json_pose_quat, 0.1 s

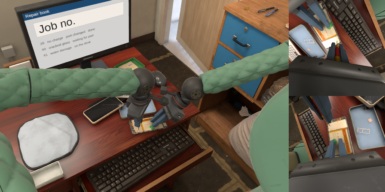R 607 -194 21, 19 65 -74, 96 -28 0, 13. L 614 -122 60, 1 1 -100, -59 81 0, 13. Base. Camera 95 211 824, 58 -40 -71, -53 -85 4
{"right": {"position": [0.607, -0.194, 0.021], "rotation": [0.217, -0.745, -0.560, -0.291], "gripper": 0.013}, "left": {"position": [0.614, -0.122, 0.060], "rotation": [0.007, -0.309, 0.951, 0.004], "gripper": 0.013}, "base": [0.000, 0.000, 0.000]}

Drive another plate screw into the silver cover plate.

{"right": {"position": [0.606, -0.193, 0.015], "rotation": [0.216, -0.747, -0.560, -0.287]}, "left": {"position": [0.614, -0.122, 0.058], "rotation": [0.006, -0.364, 0.931, 0.004], "gripper": 0.000}}
